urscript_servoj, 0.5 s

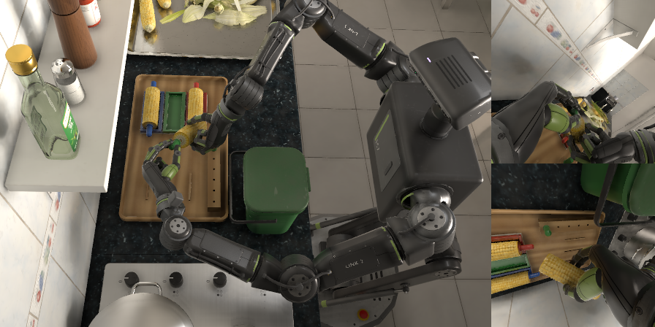R joints 115 24 -112 95 83 -58 -65, 594 -87 170, 83 -29 -47, -21 62 -76, 39, tips 15 23 124, 23 77 125, 6 77 125, -10 43 56, -22 42 51. L joints 69 20 -49 50 135 -55 6, 637 9 237, -36 -93 -6, -93 36 -9, 6, tips 14 -36 124, 24 -55 125, 5 -60 126, -11 -43 56, -22 -42 51. Torso joints 434. Base. Camera 520 642 1227, -6 -51 -86, -100 -1 7
servoj([2.0127, 0.4248, -1.9545, 1.6513, 1.4416, -1.0164, -1.1329]) # right
rq_move(151) # right
set_thumb([0.015, 0.023, 0.124]) # right
set_index([0.023, 0.077, 0.125]) # right
set_middle([0.006, 0.077, 0.125]) # right
set_ring([-0.010, 0.043, 0.056]) # right
set_little([-0.022, 0.042, 0.051]) # right
servoj([1.2010, 0.3422, -0.8487, 0.8814, 2.3603, -0.9589, 0.1106]) # left
rq_move(238) # left
set_thumb([0.014, -0.036, 0.124]) # left
set_index([0.024, -0.055, 0.125]) # left
set_middle([0.005, -0.060, 0.126]) # left
set_ring([-0.011, -0.043, 0.056]) # left
set_little([-0.022, -0.042, 0.051]) # left
set_torso([0.434])
set_base([0.000, 0.000, 0.0000])

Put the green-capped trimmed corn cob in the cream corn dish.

rq_move(191) # right
set_thumb([0.017, 0.054, 0.114]) # right
set_index([0.022, 0.061, 0.122]) # right
set_middle([0.006, 0.063, 0.121]) # right
set_ring([-0.010, 0.042, 0.056]) # right
set_little([-0.021, 0.042, 0.051]) # right
servoj([1.1815, 0.3379, -0.8508, 0.9075, 2.3517, -0.9344, 0.1127]) # left
rq_move(255) # left
set_thumb([0.015, -0.058, 0.115]) # left
set_index([0.022, -0.046, 0.122]) # left
set_middle([0.006, -0.046, 0.118]) # left
set_ring([-0.011, -0.043, 0.055]) # left
set_little([-0.021, -0.041, 0.051]) # left
set_base([0.000, 0.000, 0.0001])
